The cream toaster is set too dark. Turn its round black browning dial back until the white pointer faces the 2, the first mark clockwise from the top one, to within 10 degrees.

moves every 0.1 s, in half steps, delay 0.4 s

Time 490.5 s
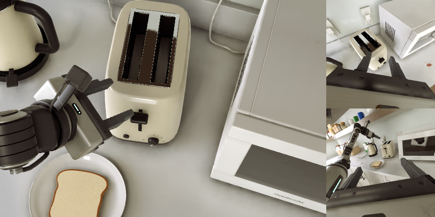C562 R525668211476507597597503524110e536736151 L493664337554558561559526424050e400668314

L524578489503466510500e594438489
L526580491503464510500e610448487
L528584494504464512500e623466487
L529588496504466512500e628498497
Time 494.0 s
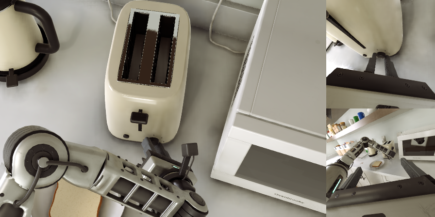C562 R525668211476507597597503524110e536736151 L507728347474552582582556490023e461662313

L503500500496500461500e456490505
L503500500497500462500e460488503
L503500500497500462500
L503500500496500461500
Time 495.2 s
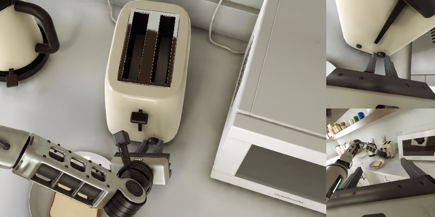C562 R525668211476507597597503524110e536736151 L509728347527560575595471489023e431663320

hold
L500500500501500504500
L500500500502500516500
L498502501503500530500
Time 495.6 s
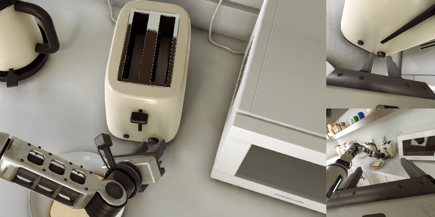C562 R525668211476507597597503524110e536736151 L509728347541554574585449490035e422670321

L498502501504500539500
L497500500503500540500
L497500500503500540500
L498500501504500539500
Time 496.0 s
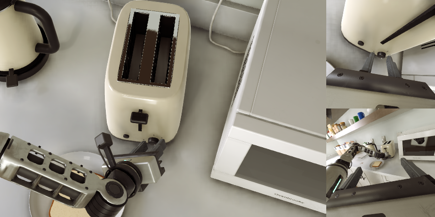C562 R525668211476507597597503524110e536736151 L509728347539555574587453489035e423668321

L497502500504500539500
L497500500503500540500
L497500500503500540500
L500500500504500539500
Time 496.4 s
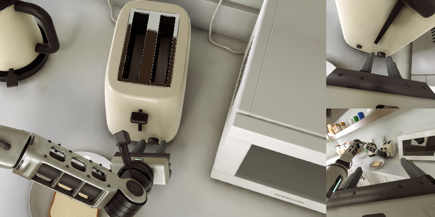C562 R525668211476507597597503524110e536736151 L508728347522562576597480488035e434661319

L498500501504500539500
L497500500504500539500
L497498500504500539500e546514491
L497498500504500539500
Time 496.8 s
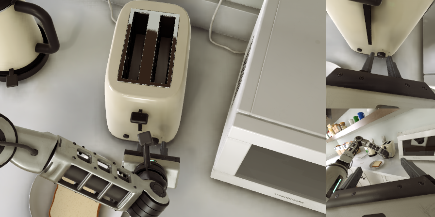C562 R525668211476507597597503524110e536736151 L508728347504563578599509488035e446656315

L498500501503498540500
L500498500504500539500e546514485
L497498500504500539500e532528496
L496500501504500535500e524542505
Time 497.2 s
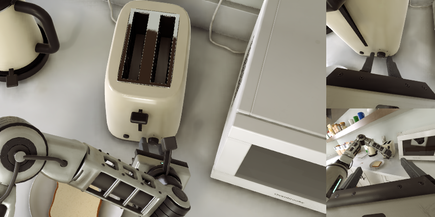C562 R525668211476507597597503524110e536736151 L508728347486558580592538489035e456655312

L498500501502500523500
hold
hold
L500500500500500500479
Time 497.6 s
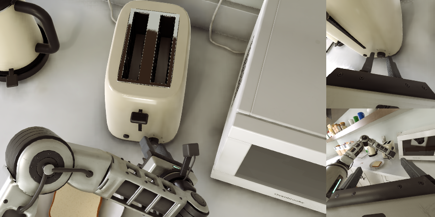C562 R525668211476507597597503524110e536736151 L507728347470549582577563491035e465659310

hold
hold
L500500500
L500500500499500496500
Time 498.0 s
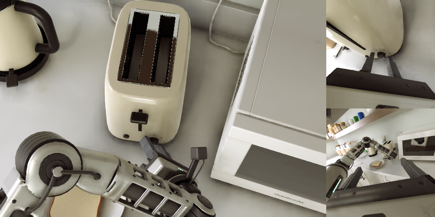C562 R525668211476507597597503524110e536736151 L507728347465544583570571492035e467663310

L500500500500500483500
L502502499497500470500
L502502499496500461500
L503502500496500461500e448498521
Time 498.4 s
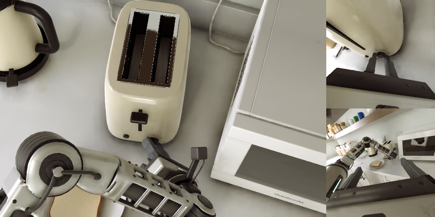C562 R525668211476507597597503524110e536736151 L507728347465544583570571491023e467663310

L503502500496500461500
L503500500496500461500
L503500500496500461500
L503500500496500461500e454492509
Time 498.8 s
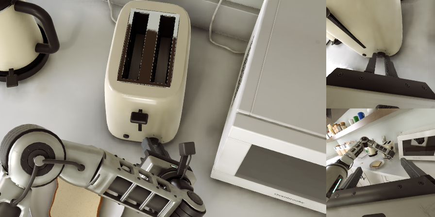C562 R525668211476507597597503524110e536736151 L507728347476553581584553490023e461661312

L503500500496500461500e456488505
L503500500496500461500e455486504
L503500500497500460500
L503500500497500460500
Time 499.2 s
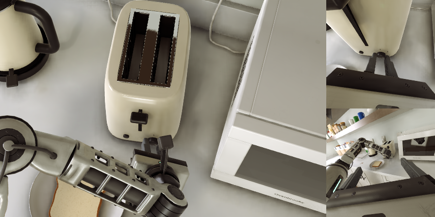C562 R525668211476507597597503524110e536736151 L508728347493561579596526488023e450662317

L503500500497500462500e452514509
L503500500497500462500e458506504
L503500500496500461500
L503500500496500461500
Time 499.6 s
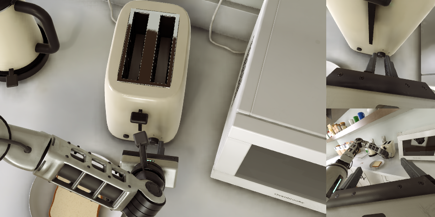C562 R525668211476507597597503524110e536736151 L508728347511563577599496488023e441660318

L503500500496500461500
L503500500496500465500
L500500500499500478500
L500500500
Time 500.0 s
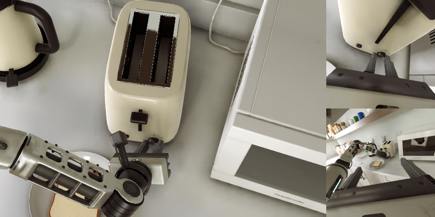C562 R525668211476507597597503524110e536736151 L509728347529559575594468489023e431663320

L500500500500500500500
hold
L500500500500500500512
hold
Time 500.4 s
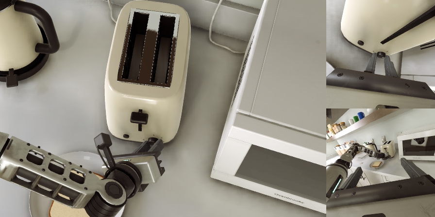C562 R525668211476507597597503524110e536736151 L509728347541554574585449490023e422670321

hold
hold
L498500497
L490488483501500504500
L481474464500500510515
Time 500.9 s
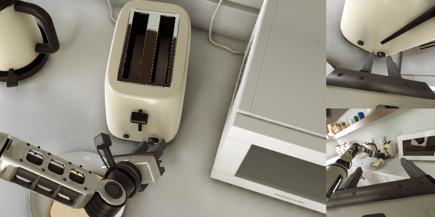C562 R525668211476507597597503524110e536736151 L509728347541554574585449490035e422670321

L479458448501500522500
L479450438503500530525
L485446434505500536500
L489448436503500538500
L494466459501500524500
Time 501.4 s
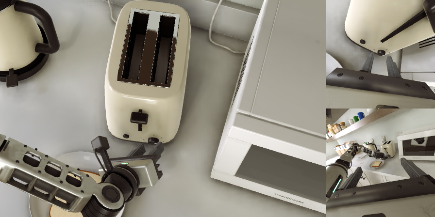C562 R525668211476507597597503524110e536736151 L507726343539555574587452490045e420669321

L498486484
hold
hold
hold
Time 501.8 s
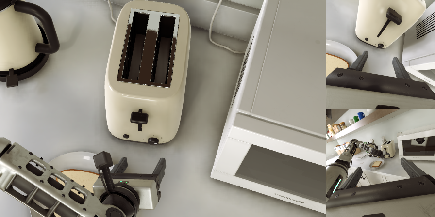C562 R525668211476507597597503524110e536736151 L503715330526561575596474488070e427657318

hold
hold
hold
hold
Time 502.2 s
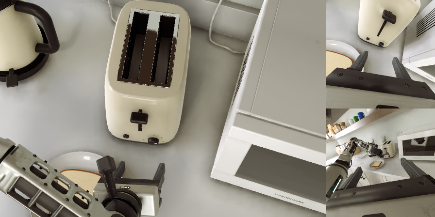C562 R525668211476507597597503524110e536736151 L503713328523562575597478488070e429655317

hold
hold
hold
hold
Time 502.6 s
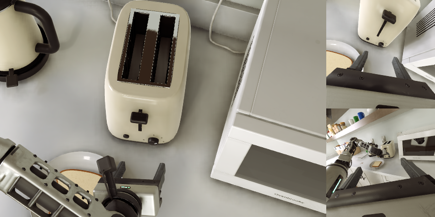C562 R525668211476507597597503524110e536736151 L503713328523562575597478488070e429655317

hold
hold
hold
hold
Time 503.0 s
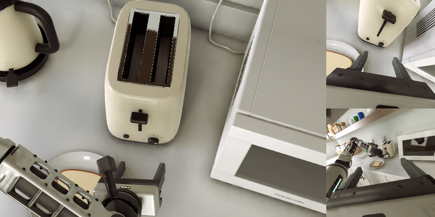C562 R525668211476507597597503524110e536736151 L503713328523562575597478488070e429655317

done
